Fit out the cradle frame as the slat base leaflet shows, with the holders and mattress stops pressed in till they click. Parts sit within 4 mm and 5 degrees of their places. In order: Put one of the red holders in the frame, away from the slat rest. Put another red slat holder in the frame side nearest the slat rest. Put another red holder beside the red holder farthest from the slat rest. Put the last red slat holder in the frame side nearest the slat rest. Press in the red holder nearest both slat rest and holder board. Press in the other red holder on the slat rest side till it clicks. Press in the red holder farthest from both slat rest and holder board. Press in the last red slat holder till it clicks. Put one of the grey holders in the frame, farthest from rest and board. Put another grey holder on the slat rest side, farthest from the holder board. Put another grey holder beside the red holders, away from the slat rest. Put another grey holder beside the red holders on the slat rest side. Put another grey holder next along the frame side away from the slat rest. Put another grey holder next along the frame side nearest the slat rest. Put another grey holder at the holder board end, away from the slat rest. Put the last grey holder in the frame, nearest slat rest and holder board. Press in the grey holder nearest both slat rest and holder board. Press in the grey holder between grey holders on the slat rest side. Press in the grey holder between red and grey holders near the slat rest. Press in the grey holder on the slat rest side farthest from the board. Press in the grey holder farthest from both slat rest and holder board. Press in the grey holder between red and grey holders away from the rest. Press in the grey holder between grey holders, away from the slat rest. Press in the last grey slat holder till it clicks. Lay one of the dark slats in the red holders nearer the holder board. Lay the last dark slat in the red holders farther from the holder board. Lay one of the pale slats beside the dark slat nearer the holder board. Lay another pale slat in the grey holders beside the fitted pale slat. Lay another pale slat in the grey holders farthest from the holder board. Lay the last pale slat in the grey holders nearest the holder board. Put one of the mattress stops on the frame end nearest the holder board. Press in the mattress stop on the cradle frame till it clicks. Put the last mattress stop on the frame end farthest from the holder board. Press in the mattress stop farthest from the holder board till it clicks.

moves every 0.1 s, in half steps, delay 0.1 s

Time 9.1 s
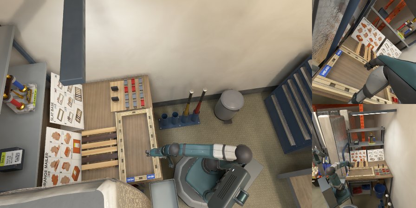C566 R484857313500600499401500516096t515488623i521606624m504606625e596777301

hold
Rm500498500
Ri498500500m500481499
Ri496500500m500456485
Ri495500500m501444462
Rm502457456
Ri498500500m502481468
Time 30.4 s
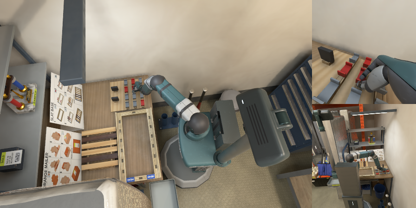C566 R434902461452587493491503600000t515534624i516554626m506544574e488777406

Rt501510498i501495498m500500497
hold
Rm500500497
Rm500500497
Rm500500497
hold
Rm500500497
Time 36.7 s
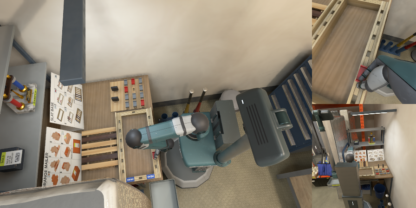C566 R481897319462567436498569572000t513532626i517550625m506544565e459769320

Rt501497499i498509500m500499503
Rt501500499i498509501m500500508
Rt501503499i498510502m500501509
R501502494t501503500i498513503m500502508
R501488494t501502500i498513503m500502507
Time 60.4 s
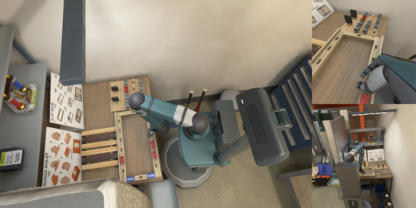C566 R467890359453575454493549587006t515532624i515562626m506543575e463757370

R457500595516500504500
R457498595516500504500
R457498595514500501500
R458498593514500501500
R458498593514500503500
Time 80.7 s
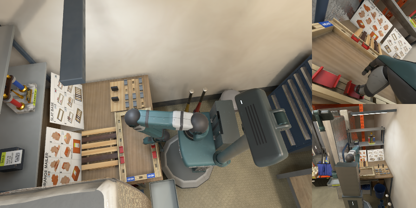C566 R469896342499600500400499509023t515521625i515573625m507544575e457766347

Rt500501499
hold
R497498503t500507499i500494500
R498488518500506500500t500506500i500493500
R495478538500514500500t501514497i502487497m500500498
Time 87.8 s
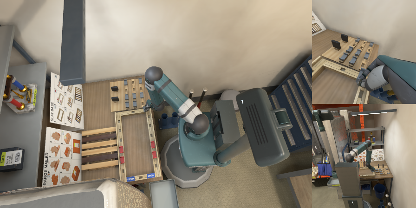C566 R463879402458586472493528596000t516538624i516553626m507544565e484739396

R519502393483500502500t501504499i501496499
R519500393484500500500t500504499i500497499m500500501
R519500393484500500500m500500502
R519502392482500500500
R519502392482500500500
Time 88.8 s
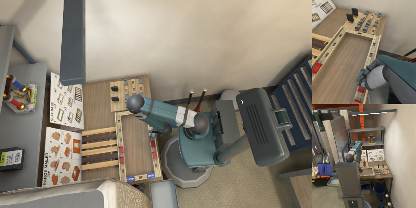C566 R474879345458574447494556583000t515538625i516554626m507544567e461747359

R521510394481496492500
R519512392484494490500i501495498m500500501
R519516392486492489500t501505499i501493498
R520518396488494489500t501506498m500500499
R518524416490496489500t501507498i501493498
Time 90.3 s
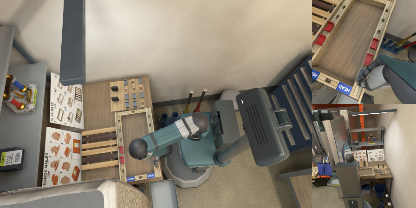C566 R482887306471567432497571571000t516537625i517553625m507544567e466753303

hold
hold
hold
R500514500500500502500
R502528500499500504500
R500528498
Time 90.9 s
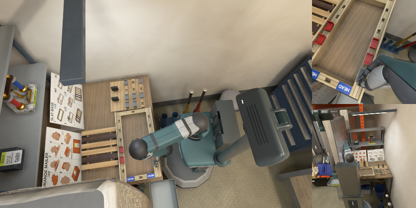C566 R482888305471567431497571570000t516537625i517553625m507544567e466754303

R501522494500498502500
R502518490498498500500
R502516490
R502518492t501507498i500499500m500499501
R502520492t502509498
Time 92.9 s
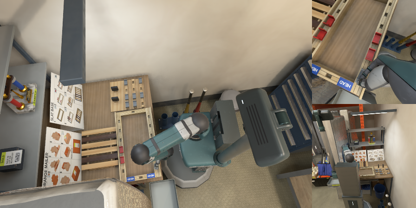C566 R483890301471565430496572569000t516539624i516554625m507544567e469757298

hold
hold
R493498513507490496500
R488498526514482493500
R487504528512482493500
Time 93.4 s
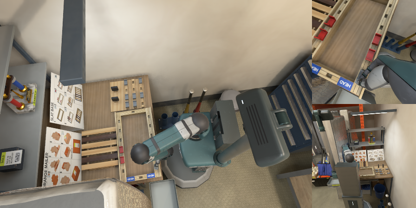C566 R483889302474567430494571570000t516539624i517554626m507544568e468755299

R492510519509486496500
R499514504505492497500
R506514491500498498500
R508516485t501507498i500499499
R503518486498500500500t500508498i500498499
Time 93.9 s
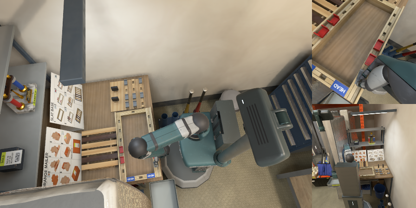C566 R482891305484572433490566574000t515535625i517551625m507544568e466754304

R502520490t500510497i500498499
R502520492i501496499m500500499
R500516490t502509497i501495498m500500498
R503516488t502510497
R502510492t502511497i500497499m500500498
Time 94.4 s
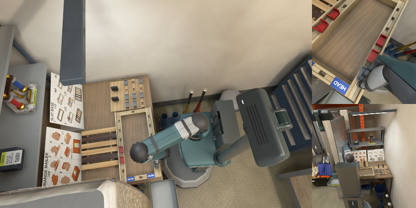C566 R483896302484572432490567573000t514535625i517550625m507544567e467758300

R500504498500500500500
R500500500
Rt500504499i500499500
Rm500500501
Rt500501499i500501500m500500503
Rt500496500i499507500m500500506
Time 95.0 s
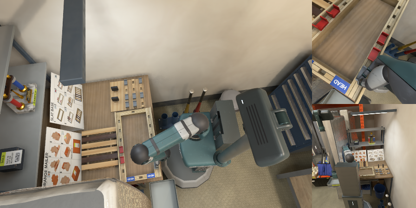C566 R483897301484571432490568573000t515540624i517550625m507544565e468760298

Rt500493500i499510500m500499507
Rt500493501i499509501m499500506
Ri499508501m499501505
R500498500i499508501m499501503
R500484500i499509502m500501503
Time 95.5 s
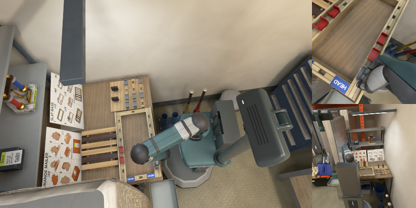C566 R483897301485572432490567573002t515532625i516556624m506543573e468759299

R501470502i498509502
R499466520500502502500
R494472544501504504500i500499500m500500499
R487484573504506509500
R482494594506506512500i501497500
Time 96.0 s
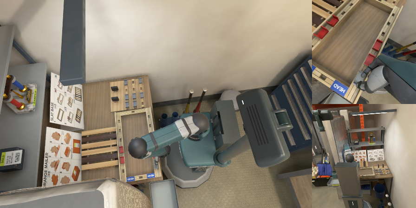C566 R482890308481572433490566574007t515532625i515564626m506544575e465754305

R482498605508508510500
R483500607510508511500
R483500607512506509500
R483500607515506508500
R481498607515504508500
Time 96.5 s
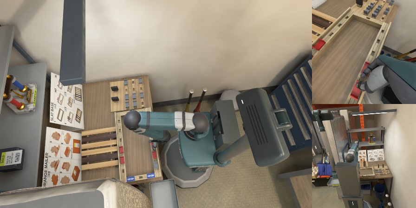C566 R477890335471576441489558581006t515532625i516562626m506544574e457756341

R482498605517504506500
R482498605515504506500
R484500605516502504500
R483500607516502502500
R483498607516502502500
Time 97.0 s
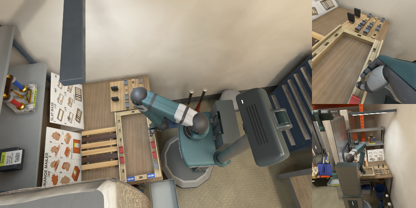C566 R471890363466582454489545588006t515532625i516561626m506544574e465754373

R484498605516502502500
R484500605515500499500
R482500605515500499500
R484498605514502501500
R484498605514502501500
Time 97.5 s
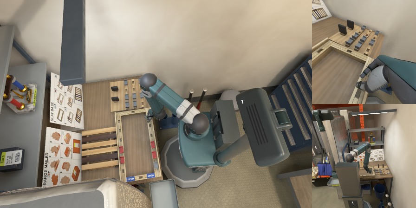C566 R466890391465587465489533594006t515532625i516561626m506544574e477749392

R484498605513500499500
R484500605513500499500
R484500605512502501500
R484498603510502500500
R484498603511500498500
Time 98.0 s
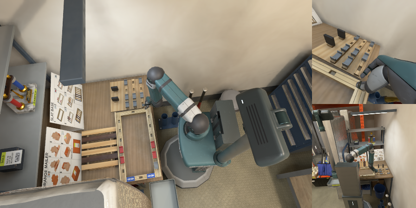C566 R461890419465590475490523597006t515532625i516561626m506544574e486749402

R484498603512500501500
R484500603512502501500
R484500603510502500500
R482498605510502500500
R484500605510502500500
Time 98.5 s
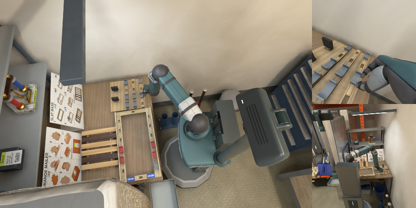C566 R456889448465592484491513599006t515532625i516561626m506544574e493753408

R484500603510502500500
R484500603510502500500
R485500599510502500500
R488510579508502502500
R492518553506500501500
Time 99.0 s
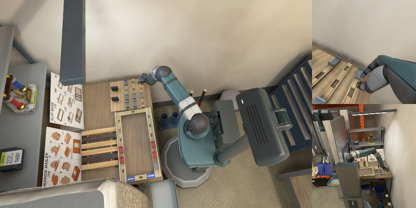C566 R451890475465593492492505600006t515532625i516561626m506544574e497763413

R498514528504500501500
hold
hold
R502500499
R500504500
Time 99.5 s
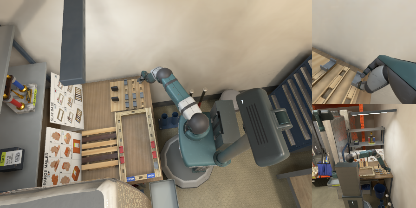C566 R450892480464593494493503600006t515532625i516561626m506544574e498769414

R494514501
R490526500
R490534500
R492536498500498500500
R494532499
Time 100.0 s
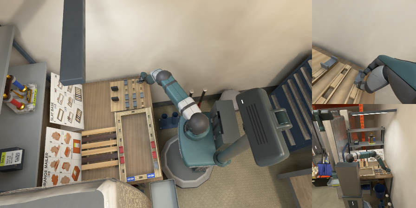C566 R448898480464593494492503600006t515532625i516561626m506544574e498775413

R498524500
R500512500
Ri499501500
hold
Rt500506500i500494500
Ri500495500
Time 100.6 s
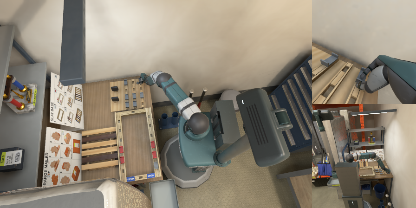C566 R447902480464593495492503600005t515532625i516560626m506544574e498780412

Rt500506500i501494500
Rt500501499i501493499
Rt500505498i500496499m500500499
Rt500508497i500495498m500500497
hold
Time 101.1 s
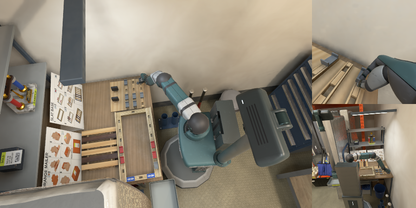C566 R447902480464593494492503600000t515535625i517552625m506544574e498780412

Rt501509498m500500497
Rm500500497
Ri501496498m500500497
hold
Ri501495498m500500497
R500496498
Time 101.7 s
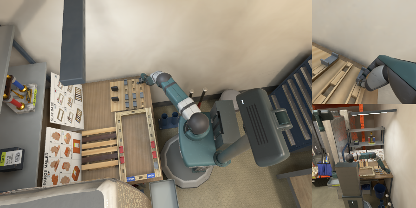C566 R447902480464593494492503600000t515537625i517553625m506544569e498781412

R500488498
R500480502t500505499i500495499m500501498
R499478496t500503499i500497499m500500499
R497470479498500501500i500496499m500500501
R494464455494500501500
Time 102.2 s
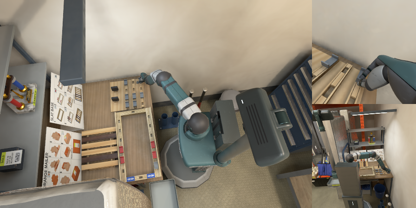C566 R447898480464593494492503600000t515538625i516554626m506545566e497776413

R490468428491500502500i501496499
R485478404489500504500
R484482394489500504500
R484482394487498503500t501505499i501494498
R484484394487498503500
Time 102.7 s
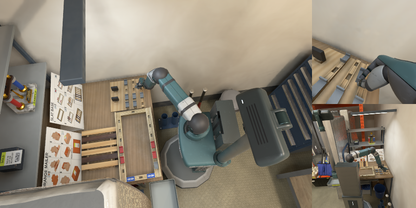C566 R445891460462591487492510599000t515537624i517554626m506544567e492761409

R482484393487500503500t501506498i501493497m500500499
R482484393485500503500t501507498m500500498
R482484393485498501500
R482486393485498501500i501493498
R482486393485500503500m500500499
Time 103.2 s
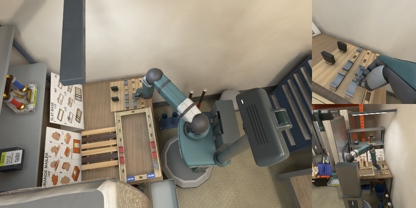C566 R441887431460588476490522597000t515538624i517553625m506544566e484750400

R482486391485500503500
R482488391485498501500
R480490391485498501500
R480492391485500501500
R482494391485500501500t501505499i501495498
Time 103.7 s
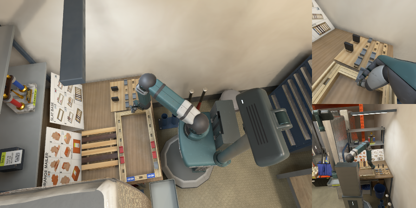C566 R437883402458584464489534593000t515538625i517553626m506544565e475743387

R482496391484498498500i501494498m500500501
R483496389484498498500t501504499i500496499m500500502
R483496389486498499500
R482498391486498497500m500500502
R483500389485498494500i501495498
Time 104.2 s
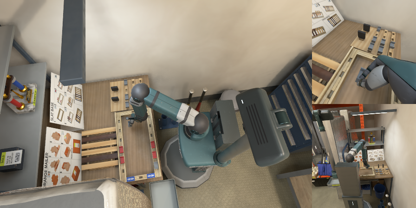C566 R433881373459578453489547588000t515537625i516554626m506544566e467740370

R483502389487498495500
R483504389487498495500
R483506389487498493500
R483506389489498493500
R485504390489498493500
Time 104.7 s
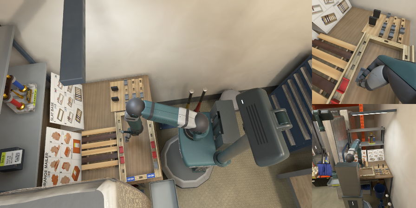C566 R429882344464574443491557581000t515537625i517553625m506544567e462740349

R485504390492498492500
R484506392492498492500
R484506392494498492500
R485504390494498492500
R486506394496498491500
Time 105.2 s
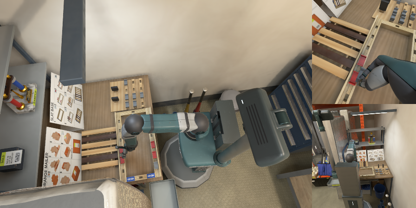C566 R425884315470572437494564576000t515537625i517553625m506544567e462742328

R489516413496500493500
R492524439497500495500
R495516468
hold
hold
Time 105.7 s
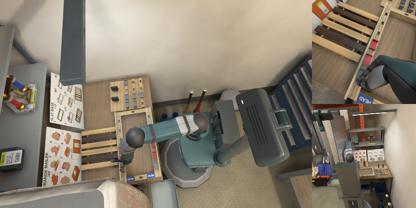C566 R422888296474572435497567575000t515537625i517553625m506544567e463747315

R502500500
R502502500
R502514500
R502526499500502500500
R503528495
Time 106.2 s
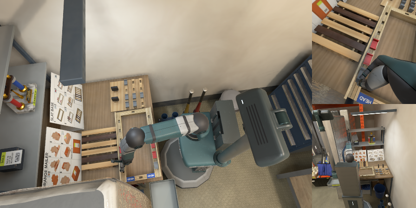C566 R422889296474572435497567574000t515537625i517553625m506544567e463748315

R500522490
R502520490500500500500
R502520492
R502520490
R503518488500500500500t502509498i500499500
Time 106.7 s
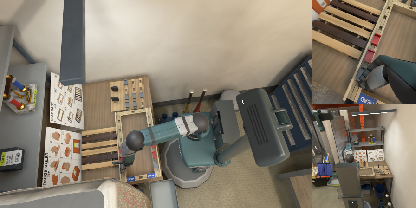C566 R423895293474571435498567574000t515534625i517550624m506544567e462754313

Rt502510497
Rt502511497i500499500m500500499
R500500500t502512497i500497499m500500498
Rt502511497
Rt501508498i500498499
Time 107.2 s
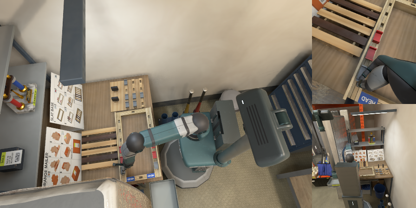C566 R423897291474571434497567574000t515534625i517551625m506544567e462756312

Rt500502500i500499500m500500501
Rt499495500i499505500m500500502
Rt500493500i499510500m500499505
R500500500i499510500m500500506
Rt500498500i499508501m500500502
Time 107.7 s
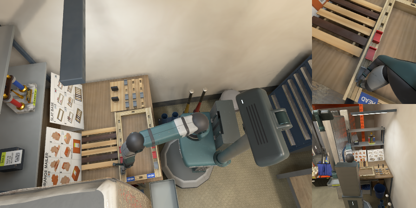C566 R423897292474571434498567574000t515534625i516554625m506544568e462756312

Ri499508502m500500502
Ri499509502m500500502
R502500500i498509502
R502486500i498510502m500500502
R501470504i498510502
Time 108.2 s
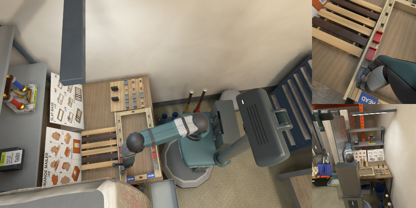C566 R423897292474571434497567574004t515532625i516557625m506544573e462756312

R501466523500502502500i499507501
R501470548501502504500i500499500
R499482576502500509500i501496499
R498494598504500511500i501495499
R498500606504502511500
